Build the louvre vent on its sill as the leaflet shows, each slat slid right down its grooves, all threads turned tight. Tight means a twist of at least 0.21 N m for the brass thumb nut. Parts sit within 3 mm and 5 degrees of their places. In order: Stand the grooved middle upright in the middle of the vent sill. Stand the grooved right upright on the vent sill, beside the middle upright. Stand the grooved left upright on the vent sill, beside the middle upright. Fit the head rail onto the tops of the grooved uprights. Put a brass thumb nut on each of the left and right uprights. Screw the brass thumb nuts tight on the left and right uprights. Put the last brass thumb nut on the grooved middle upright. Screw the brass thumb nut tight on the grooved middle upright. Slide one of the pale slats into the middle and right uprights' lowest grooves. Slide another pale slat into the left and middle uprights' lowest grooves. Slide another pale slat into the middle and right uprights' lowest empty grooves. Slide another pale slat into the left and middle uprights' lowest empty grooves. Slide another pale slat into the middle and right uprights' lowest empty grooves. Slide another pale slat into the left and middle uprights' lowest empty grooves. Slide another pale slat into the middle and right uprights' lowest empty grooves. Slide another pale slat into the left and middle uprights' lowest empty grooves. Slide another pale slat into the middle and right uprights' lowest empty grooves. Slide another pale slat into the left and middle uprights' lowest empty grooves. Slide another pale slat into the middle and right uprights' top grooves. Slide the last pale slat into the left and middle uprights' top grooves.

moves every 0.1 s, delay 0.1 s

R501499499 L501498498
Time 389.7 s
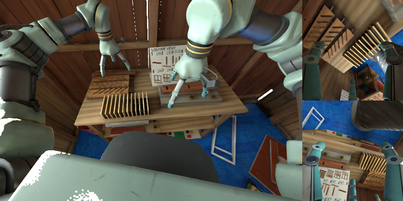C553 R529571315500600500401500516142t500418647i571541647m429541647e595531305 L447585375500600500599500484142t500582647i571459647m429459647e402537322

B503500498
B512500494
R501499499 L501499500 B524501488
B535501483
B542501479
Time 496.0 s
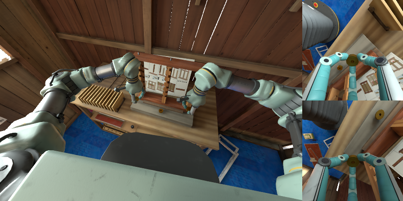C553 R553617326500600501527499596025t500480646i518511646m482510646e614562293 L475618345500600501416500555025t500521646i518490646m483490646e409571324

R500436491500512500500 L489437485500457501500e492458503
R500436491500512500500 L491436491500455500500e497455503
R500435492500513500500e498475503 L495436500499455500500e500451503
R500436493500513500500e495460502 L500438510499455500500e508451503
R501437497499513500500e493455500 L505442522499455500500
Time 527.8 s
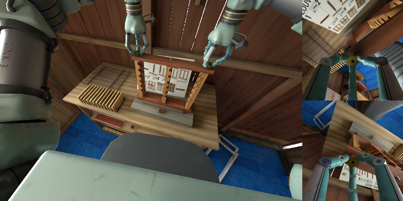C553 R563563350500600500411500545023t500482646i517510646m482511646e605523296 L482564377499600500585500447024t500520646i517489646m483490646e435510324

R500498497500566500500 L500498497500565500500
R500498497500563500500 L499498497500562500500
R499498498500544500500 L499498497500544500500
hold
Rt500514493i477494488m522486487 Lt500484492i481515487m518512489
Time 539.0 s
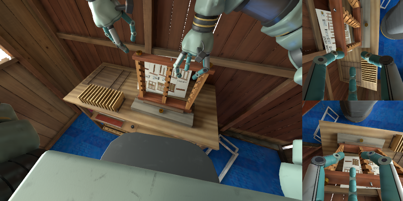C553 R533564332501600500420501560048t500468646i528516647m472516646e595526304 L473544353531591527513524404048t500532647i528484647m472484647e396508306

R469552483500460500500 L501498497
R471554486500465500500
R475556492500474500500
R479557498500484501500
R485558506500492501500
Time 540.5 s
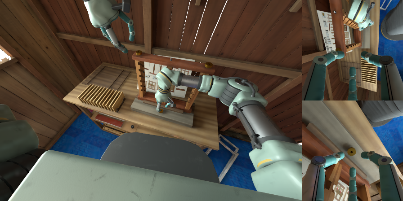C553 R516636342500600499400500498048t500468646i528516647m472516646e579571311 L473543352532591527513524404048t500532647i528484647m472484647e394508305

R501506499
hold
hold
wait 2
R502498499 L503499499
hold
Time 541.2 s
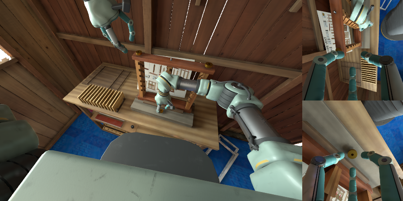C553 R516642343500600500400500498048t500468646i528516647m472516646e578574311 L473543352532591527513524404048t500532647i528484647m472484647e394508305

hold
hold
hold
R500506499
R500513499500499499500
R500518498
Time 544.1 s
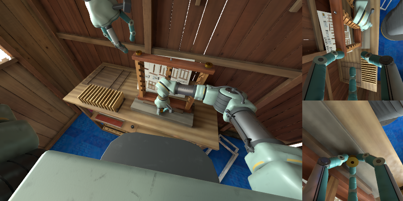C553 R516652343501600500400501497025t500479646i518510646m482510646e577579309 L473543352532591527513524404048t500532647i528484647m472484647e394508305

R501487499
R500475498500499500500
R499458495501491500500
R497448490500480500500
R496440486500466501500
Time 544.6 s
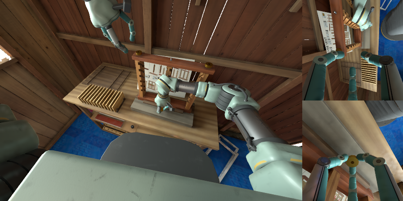C553 R516645343501600500400501494025t500479646i518510646m482510646e578575310 L473543352532591527513524404048t500532647i528484647m472484647e394508305

R496438484499455501500
R496439482499447500500
R496440483500442500500
R495443483500440500500
R495445484500440500500e498454499
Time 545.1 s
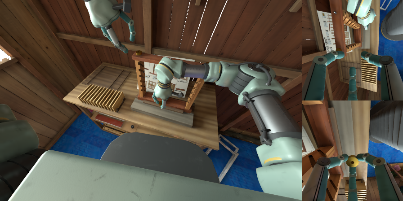C553 R514618336500600500426500433025t500479646i518510646m482510646e580553313 L473543352532591527513524404048t500532647i528484647m472484647e394508305

R496447484499440500500
R496448485499440500500
R496450486499439500500
R496451486500439500500
R497451488500439500500
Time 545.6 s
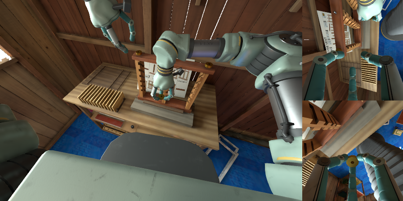C553 R512595330500600500509500400025t500479646i518510646m482510646e579532312 L473543352532591527513524404048t500532647i528484647m472484647e394508305

R498450491500440500500
R500450497500440500500
R503450503499440500500
R506453512499441500500
R509458520500443500500
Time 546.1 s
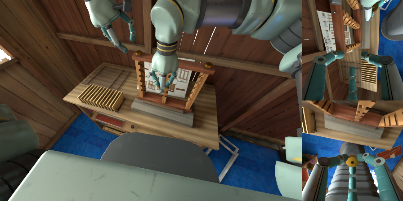C553 R511573328501600500586499448025t500479646i518510646m482510646e577513306 L473543352532591527513524404048t500532647i528484647m472484647e394508305

R511465528500445501500i485494493
R513471534500447500500
R515477539500449500500
R516480543501451500500
R517483545501452500500
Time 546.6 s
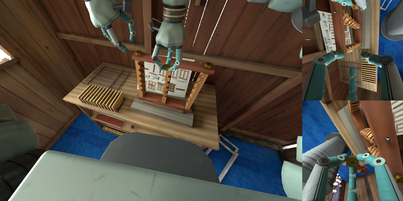C553 R515558341501600499596500529025t500479646i517510646m482510646e573503302 L473543352532591527513524404048t500532647i528484647m472484647e394508305

R518483547501455500500
R518485546500460500500
R514493535501472500500
R508503521501484500500
R504506508501493500500
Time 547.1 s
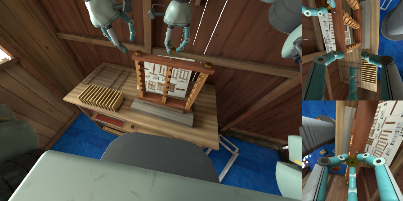C553 R522552361500600499560501580025t500479646i517510646m482510646e562503304 L473543352532591527513524404048t500532647i528484647m472484647e394508305

R503503502
hold
Ri486493493m516492492
hold
hold
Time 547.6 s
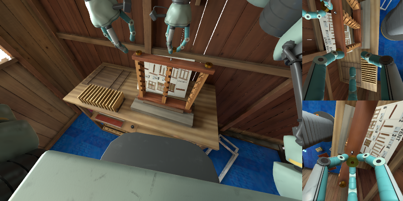C553 R523554364500600500555500584025t500479646i517510646m482510646e561505305 L473543352532591527513524404048t500532647i528484647m472484647e394508305

hold
R501499497
R501500497
hold
R501499497
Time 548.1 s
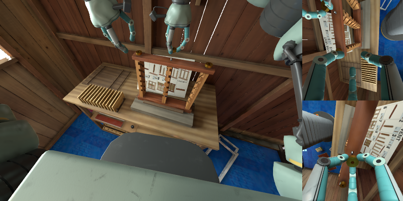C553 R523554364500600500555500584025t500480646i517510646m482510646e562505305 L473543352532591527513524404048t500532647i528484647m472484647e394508305

hold
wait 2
R501506498
R501513498
R501518497
R502516497
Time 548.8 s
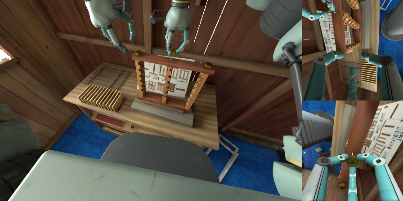C553 R523557364500600500555500584025t500480646i517510646m482511646e563506305 L473543352532591527513524404048t500532647i528484647m472484647e394508305

R502512497
R501509498
R500505498
hold
R501499498
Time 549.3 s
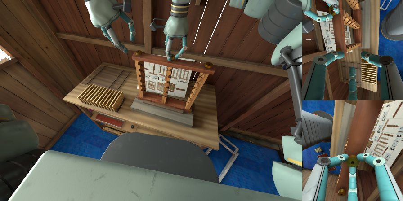C553 R523562363500600500555500584025t500480646i517510646m482511646e565509307 L473543352532591527513524404048t500532647i528484647m472484647e394508305

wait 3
R501499498500501500500
R501499498500504500500
R501500498500509500500
R501500498500518500500
R501500498500527500500
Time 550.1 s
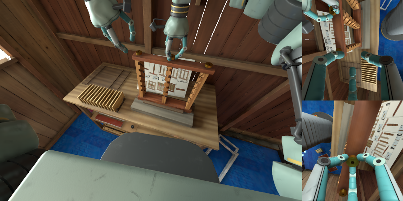C553 R523562363500600500558500581025t500480646i517510646m482511646e565509307 L473543352532591527513524404048t500532647i528484647m472484647e394508305

R501500498500538500500
R501501498501546500500
R501501498501551500500
R502500499501553500500
R502500499500553500500
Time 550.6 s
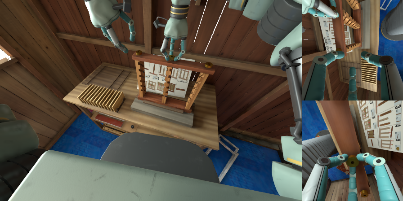C553 R523563363500600500593500536025t500480646i518510646m482511646e566509307 L473543352532591527513524404048t500532647i528484647m472484647e394508305

R502500499500553500500i484494493
R502500498500553500500
R502500498500553500500
R502501498500553500500
R502500498500552500500
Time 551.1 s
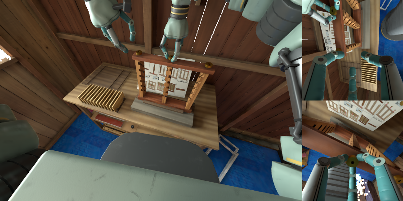C553 R523563364500600500590499457025t500480646i518510646m482511646e566510307 L473543352532591527513524404048t500532647i528484647m472484647e395508305

R502500498500552500500
R502500498500553500500
R502500498500553500500
R502500498501553500500
R502500498501553499500
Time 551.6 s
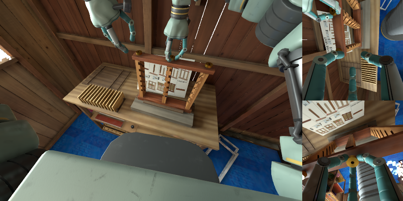C553 R523563364500600499531499405025t500480646i518510646m482511646e566511308 L473543352532591527513524404048t500532647i528484647m472484647e395508305

R502500498500553499500
R502499498500553500500
R502500498500553500500
R502500498500553500500
R502500498500553500500
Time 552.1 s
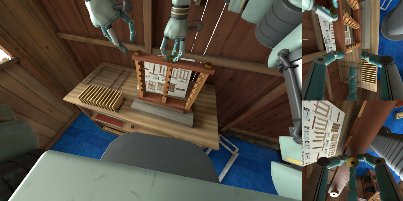C553 R523563364500600500459500409025t500480645i518510646m482511646e567511308 L473543352532591527513524404048t500532647i528484647m472484647e395508305

R502499497500552500500
R502500497500552500500
R501500498500553500500t500509496i484495493m515490492
R501500498500553500500
R501500498500553500500
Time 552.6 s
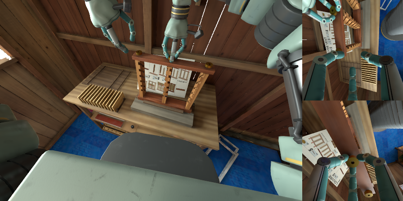C553 R523563363500600499403500474025t500480645i517511646m482511646e567512308 L473543352532591527513524404048t500532647i528484647m472484647e395508305

R501500498500553500500
R501500498500553500500
R501500498500553499500
R501500498500553499500
R501499498500553500500
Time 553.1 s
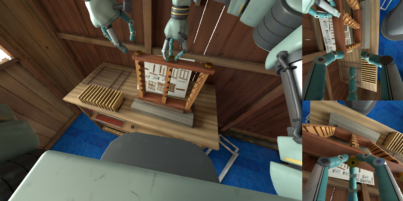C553 R523563363500600500411500546025t500480645i517511646m482511646e568513309 L473543352532591527513524404048t500532647i528484647m472484647e395508305

R501499498501551500500
R501499498500538500500
R501499498500521500500
hold
hold
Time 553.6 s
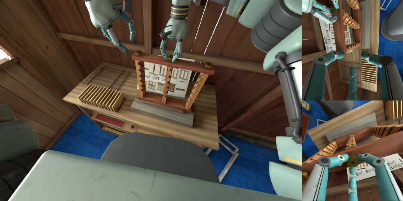C553 R523563363500600500465501594025t500480645i517511646m482511646e568514309 L473543352532591527513524404048t500532647i528484647m472484647e395508305

hold
R502498499500495500500t500505498i491496496m510494495
R503497499500487500500t500501500i498499500m502499500
R503497499500469500500t500499500i501501500m499501500
R502498499500451500500t500498500i502501500m498502500
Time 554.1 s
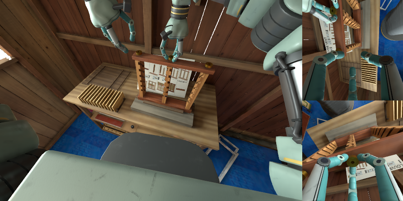C553 R523563363500600500458500591027t500479646i518512647m481511647e568514309 L473543352532591527513524404048t500532647i528484647m472484647e395508305

R502499499500438500500t500497499i503501499m497502499
R501499498500434500500m497502500
R501498498500434501500t500499500
R501498498500434501500i501500500
R501499498500434500500t500499500i502501500m499501500
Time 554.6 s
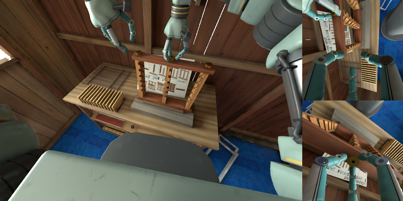C553 R523563364500600499402500520034t500476645i521513646m478513646e567512308 L473543352532591527513524404048t500532647i528484647m472484647e394508305

R501499498500434500500t500498500
R501499498500434500500t500498501m499500500
R501499498500434501500i501500500m499500500
R501499498500434501500t500499501
R501499498500434500500
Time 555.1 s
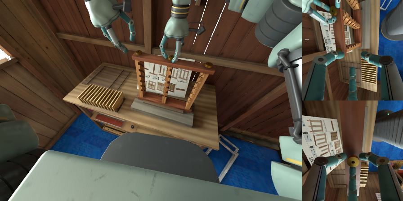C553 R523563364500600499425500434037t500474646i523514646m477513646e566511308 L473543352532591527513524404048t500532647i528484647m472484647e394508305

R501499498500434500500
R501499498501434500500
R501499498500434501500
R501499498500434501500
R501499498500434500500
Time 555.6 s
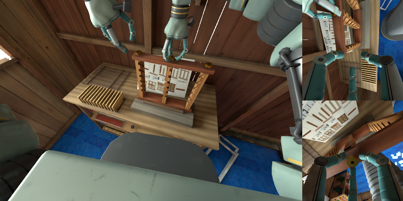C553 R523563364500600499526499404038t500473647i523514646m477514646e566510307 L473543352532591527513524404048t500532647i528484647m472484647e394508305

R501499498500434500500
R501498498500434500500
R501498498500434501500
R501498498500434501500
R501499498500434501500
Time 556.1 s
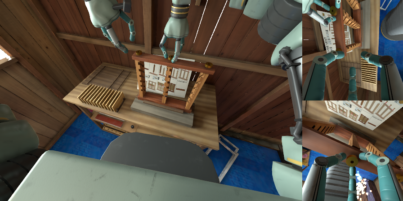C553 R523563364500600499596499472038t500473647i523514646m477514646e565509307 L473543352532591527513524404048t500532647i528484647m472484647e394508305

R501499498500434500500
R501499498500434500500
R501499498500434500500
R501499498500434501500
R501499498500434501500
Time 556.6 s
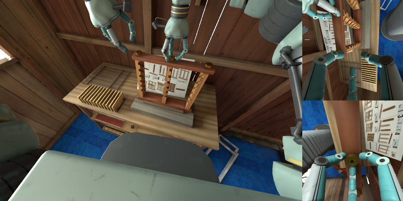C553 R523563364501600500575500567038t500473647i523514646m477514646e565508306 L473543352532591527513524404048t500532647i528484647m472484647e394508305

R501499498500437500500
R501499498500456500500
R501499498500478500500
hold
hold
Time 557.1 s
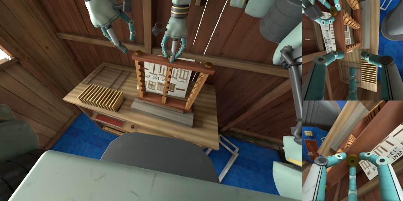C553 R523563364500600500514500599038t500473647i523514646m477514646e565508306 L473543352532591527513524404048t500532647i528484647m472484647e394508305

hold
R501499498500503500500t500505500i496497500m504498500
R501499498500507500500
R501499498500517500500t500505500m504498500
R501499498501527500500t500501500i496498500m504497500
R501499498501542500500i496498500m504497500
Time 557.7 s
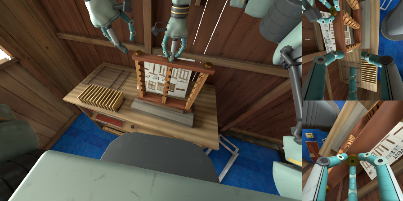C553 R523563364500600499523501597030t500477647i520511646m480512646e565508306 L473543352532591527513524404048t500532647i528484647m472484647e394508305

R501499498501554500500i500501500m504497500
R501499498500561500500t500506498i494498498m505497498
R501499497500564500500t500515494i483491491m515490491
R500499497500564500500t500522489i475486484m523484484
R500499497500564500500t500518492i481489489m518486488
